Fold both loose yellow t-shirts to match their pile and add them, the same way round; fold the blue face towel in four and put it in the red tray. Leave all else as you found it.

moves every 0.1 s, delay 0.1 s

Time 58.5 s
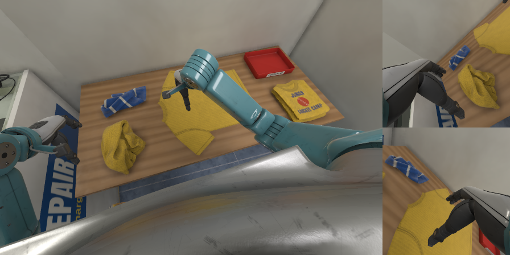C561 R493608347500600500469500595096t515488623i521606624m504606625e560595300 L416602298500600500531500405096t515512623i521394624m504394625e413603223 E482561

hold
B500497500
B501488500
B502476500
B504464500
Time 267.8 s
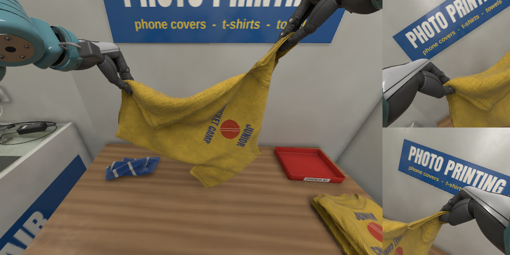C533 R551504348458582539501457590000t515538625i522549625m504546625e619520273 L461527348523588540496542410000t516462625i522449626m505454624e389535286 E500533

hold
hold
hold
hold
hold
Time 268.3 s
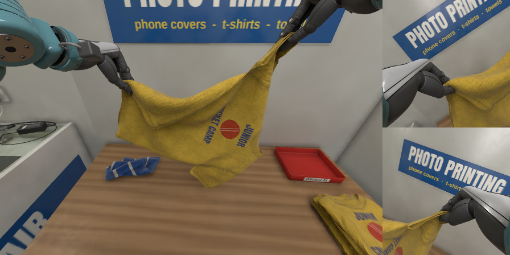C533 R551504348458582539501457590000t515538625i522549625m504546625e619520273 L461527348523588540496542410000t516462625i522449626m505454624e390535286 E500533

hold
hold
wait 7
B500496500
B502485500
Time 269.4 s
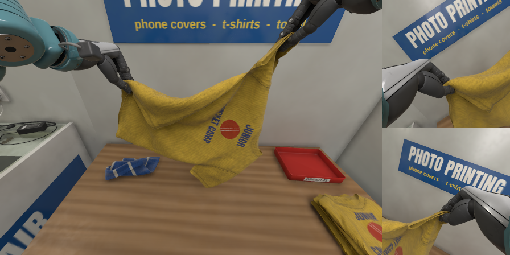C533 R551504348458582539500457590000t515538625i522549625m504546625e619520273 L461527348523588540496542410000t516462625i522449626m505454624e390535286 E500533

B505469500
B507456500
B508448500
L502500500500500501500 B508446500
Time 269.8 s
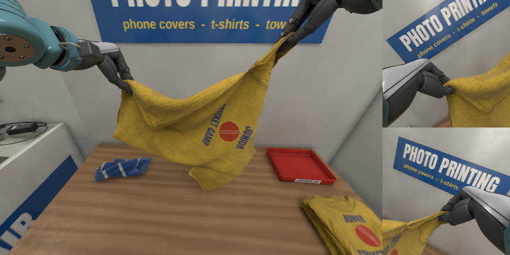C533 R551504348458582539501458591000t515538625i522549625m504546625e618520273 L461527348523588540496542410000t516462625i522449626m505454624e389535285 E500533

B508449501
B506458501
B504472500
B502488500
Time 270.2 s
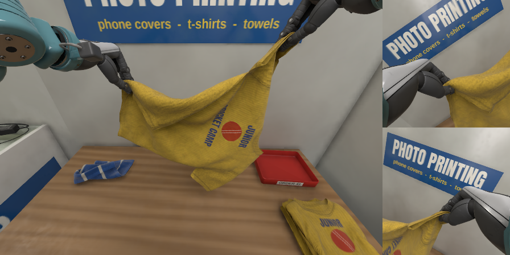C533 R551504348457582539501458591000t515538625i522549625m504546625e618520273 L460527348522589540495542410000t516462625i522449626m505454624e388535285 E500533

hold
hold
hold
hold
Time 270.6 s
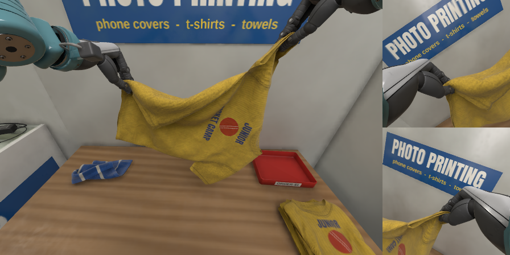C533 R551504348458582539500457590000t515538625i522549625m504546625e619520273 L461527348523589540495543410000t516462625i522449626m505454624e390535286 E500533

hold
hold
hold
hold
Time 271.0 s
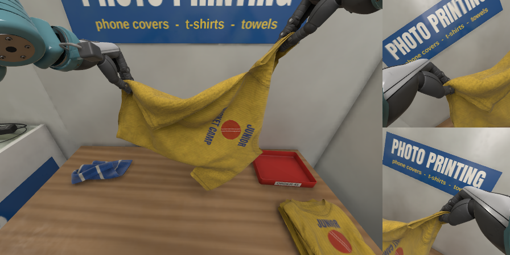C533 R551504348458582539501457590000t515538625i522549625m504546625e619520273 L461527348523589540495542410000t516462625i522449626m505454624e390535286 E500533

hold
E500513
E500537
E500560
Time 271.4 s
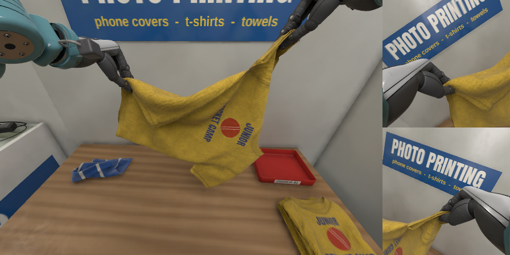C536 R551503348458582539501457590000t515538625i522549625m504546625e619519273 L461526349523589540495542410000t516462625i522449626m505454624e390534286 E500536

E500566
E500550
hold
hold
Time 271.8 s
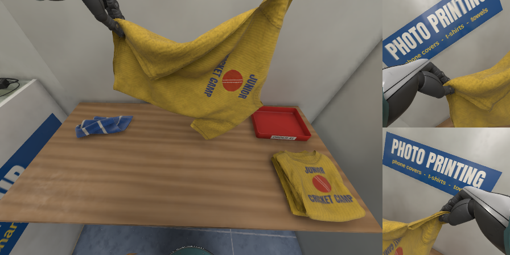C549 R551499352458582539501457590000t515538625i522549625m504546625e619514276 L461522352523589540495542410000t516462625i522449626m505454624e390530289 E500549

hold
hold
hold
hold
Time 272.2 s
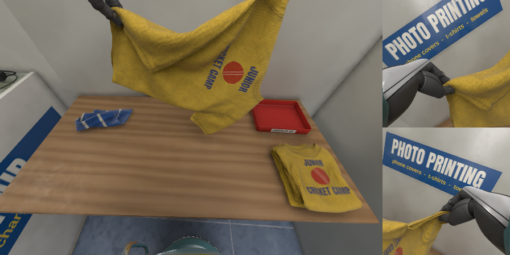C550 R551498352458582539501457590000t515538625i522549625m504546625e619514277 L461522352523589540495542410000t516462625i522449626m505454624e390530290 E500550

hold
hold
hold
hold
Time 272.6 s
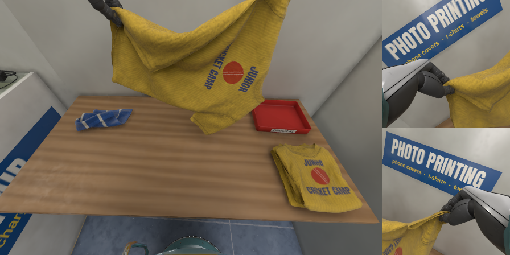C550 R551498352458582539501457590000t515538625i522549625m504546625e619514277 L461522352523589540495542410000t516462625i522449626m505454624e390530290 E500550

hold
hold
hold
hold
R500503512 L500503512
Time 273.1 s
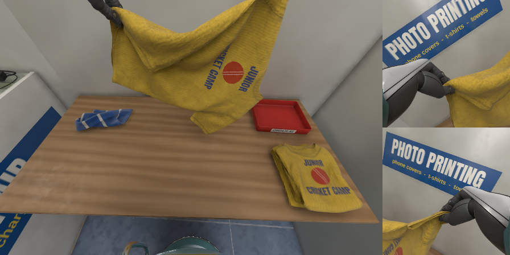C550 R551498352458582539501457590000t515538625i522549625m504546625e619514277 L461522352523589540495542410000t516462625i522449626m505454624e390530290 E500550

R500505523 L500506524501500500500
R500508530501500500500 L500509530
R500508530 L500510530501500501500
R500509529 L500509529
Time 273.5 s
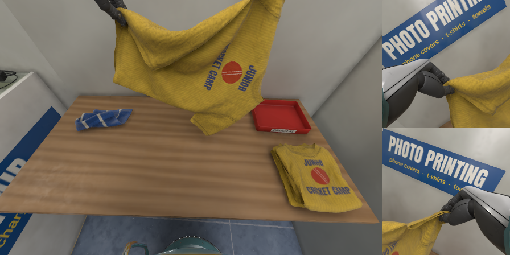C550 R551501361458582539500457590000t515538625i522549625m504546625e615516281 L461525361523588541495543410000t516462625i522449626m505454624e393532292 E500550

R500509529501500500500 L500510529502500501500
R500511529502500500500 L500512528
R500512527 L500513527
R500513524e493502507 L500513524501499500500
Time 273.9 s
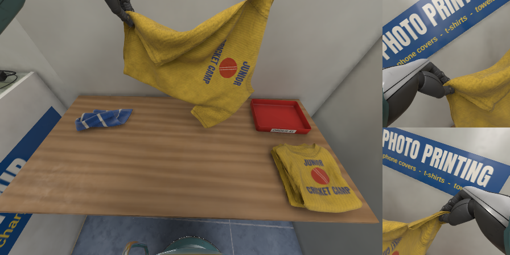C550 R551505373458581540500456590000t515538625i522549625m504546625e611518287 L461529374522588542495544410000t516462625i522449626m505454624e397535295 E500550

R500513521501500500500e494503506 L500514521502499501500e506505504
R500513517502500500500 L500515517e502505501
R500515513 L500516513502500501500
R500517508 L501518508
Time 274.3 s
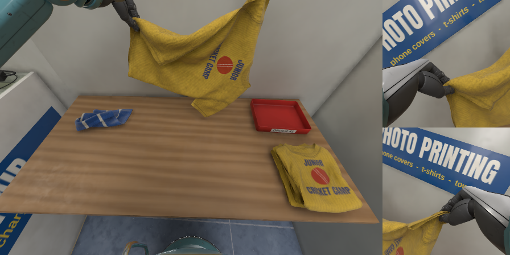C550 R551510381458581541500454589000t515538625i522549625m504546625e609519289 L461534381520588544495546411000t516462625i522449626m505454624e398536297 E500550

R500518503 L501518503
R500519497499500500500 L500520497499500500500
R501521493497500500500 L499522492497499501500
R500522488496500500500 L500524488496499501500
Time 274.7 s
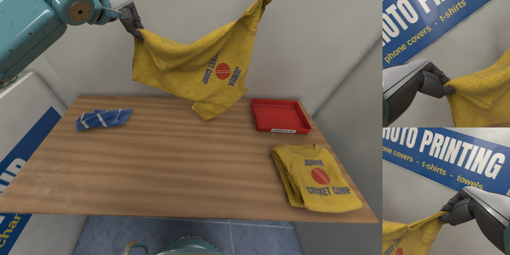C550 R551519383458581541500455589000t515538625i522549625m504546625e611524288 L461544383520588544495545411000t516462625i522449626m505454624e398542296 E500550

R500525484495500500500 L500525484497500501500
R500526480495500500500 L500527480497500501500
R500528476496500500500 L500528477496500501500
R500529474496500500500e516507483 L500528474496500501500
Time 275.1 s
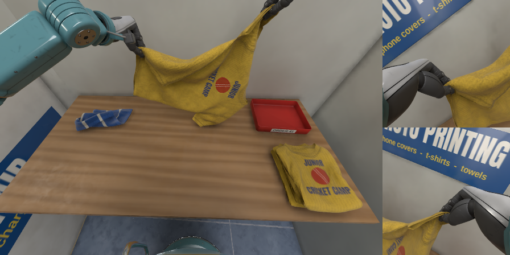C550 R551529375458583536500461592000t515538625i522549625m504546625e617528284 L461555375518590540495541409000t516462625i522449626m505454624e394547292 E500550

R501530472495500500500 L500529472496500501500
R500529471495499500500 L500530471496500501500e488509487
R500530471495499500500 L500531470496500501500e489508487
R500530471495500500500 L500529471496499501500
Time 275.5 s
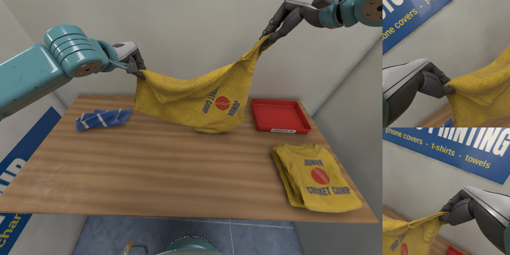C550 R551542363458585531500466594000t515538625i522549625m504546625e623532276 L461567363517592535494536407000t516462625i522449626m505454624e389551287 E500550

R500529471495500500500 L500529471496500501500
R500529473495500500500 L501528473496500501500
R500528474495500500500 L500527474495500501500
R500527474494500500500 L500525472495500501500
